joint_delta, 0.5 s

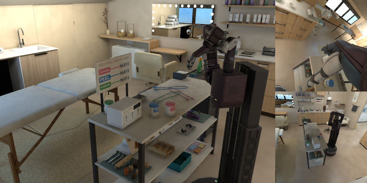R joints 169 -2 -105 86 -46 81 -102, 306 139 1351, -1 0 -100, 100 0 -1, 81, tips 13 -10 103, 18 89 104, 3 90 105, -11 90 102, -24 88 86. Torso joints 693. Base. Camera 843 1400 1713, -15 -92 -35, -99 16 0

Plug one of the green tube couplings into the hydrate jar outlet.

R501501500503500498502500 T465
